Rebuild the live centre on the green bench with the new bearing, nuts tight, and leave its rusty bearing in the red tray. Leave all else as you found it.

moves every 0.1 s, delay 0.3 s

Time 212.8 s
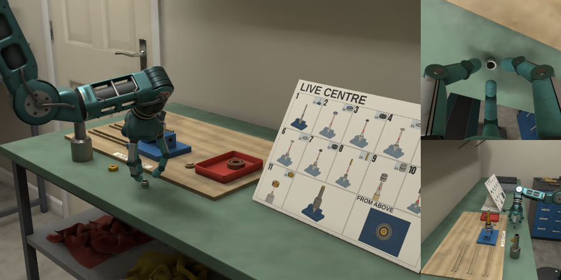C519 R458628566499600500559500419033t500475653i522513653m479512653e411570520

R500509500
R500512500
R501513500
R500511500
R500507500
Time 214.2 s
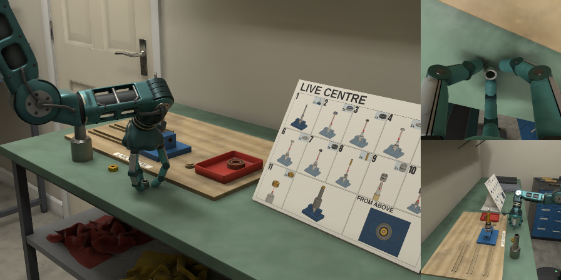C519 R458635566499600500559500419024t500480653i518510653m482510653e412570521

Rt500505500i494497500m505497500
Rt500504498i494497497m506497497
Rt500510495i487492492m513492492
R500501500500500500500t500515491i480488486m520488486
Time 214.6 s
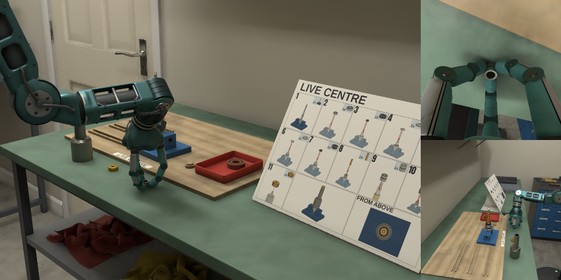C519 R459634566500600500559500419016t500484653i514508654m486508654e412570521

R500499501t500516491i479488485m520488486
R500495500i480488486
R500489501
R500483504500498500500
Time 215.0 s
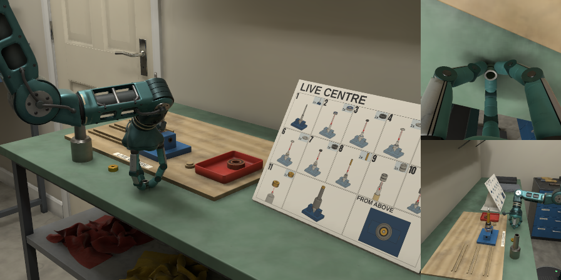C519 R458634566500600500559500419012t500485652i512507653m487507652e411570521

R501478509500497500500
R502469517500497500500
R503461525
R502455530500500500500
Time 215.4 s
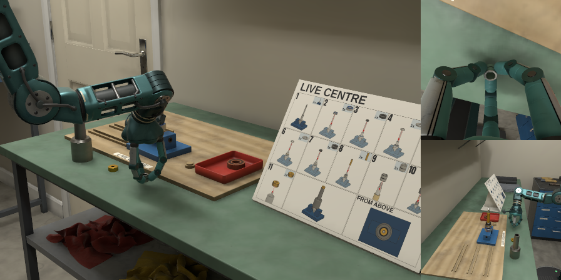C519 R459627569500600500561500420012t500485652i512507652m487507652e412570521

R502453532500502500500
R502453533500503500500
R501453532500504501500
R500452531501506501500
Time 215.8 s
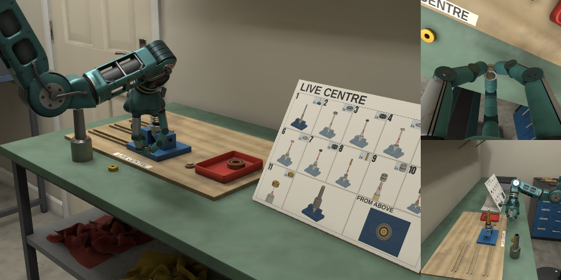C519 R459611579500600500561500420012t500485652i512507652m487507652e417566528

R500452532501507500500
R500455534500507500500
R500457537500506500500
R501463542500502500500
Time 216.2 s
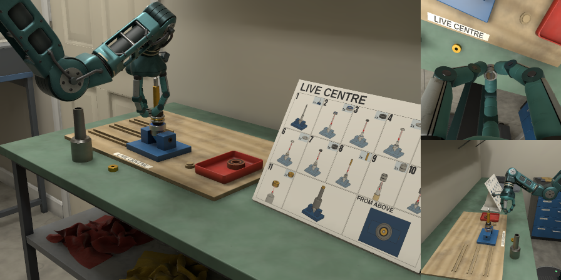C519 R460591593500600500554500416012t500485652i512507652m487507652e424560538

R502471547500497500500
R504481549500494500500
R505489546501492500500
R504497533501494500500
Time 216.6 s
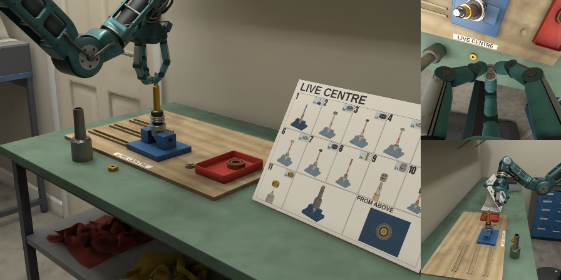C519 R460575610500600500552500414012t500485652i512507652m487507652e430549552

R503502520501496500500
R501504508
hold
hold
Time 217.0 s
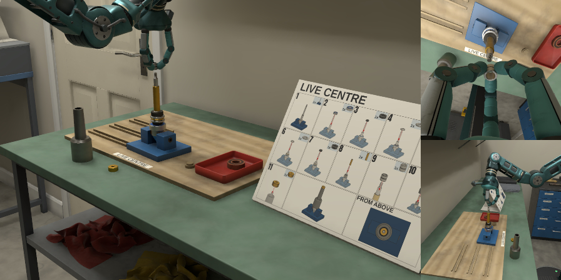C519 R461573624499600499559500419012t500485652i512507652m487507652e433538562

hold
R501504501
R502508501
R501511500
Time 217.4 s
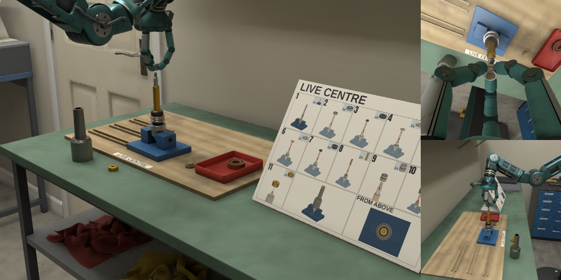C519 R461574625499600500559501419012t500485652i512507652m487507652e433538562

R500512500
R500512500
R500512500
R500514500
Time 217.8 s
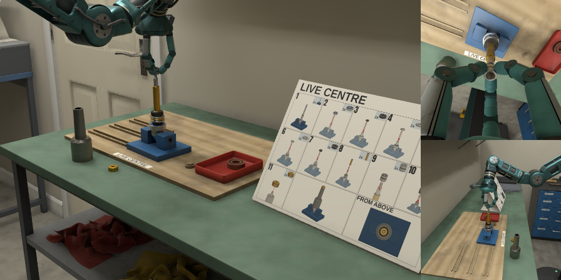C519 R462578625499600500559501419012t500485652i512507652m487507652e433539562

R500515500
R500512500
R500508500
hold
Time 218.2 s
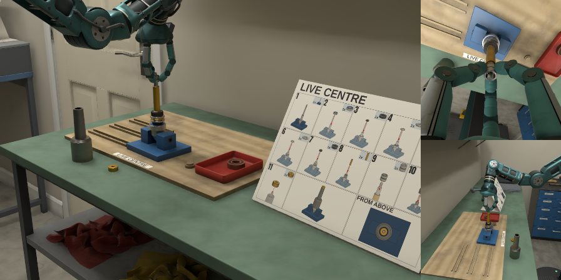C519 R462583625499600500559501419012t500485652i512507652m487507652e432540561

hold
Rt500512494i485491491m515491491
Rt500504498i495497497m505497497
Rt500499500i501500500m499500500
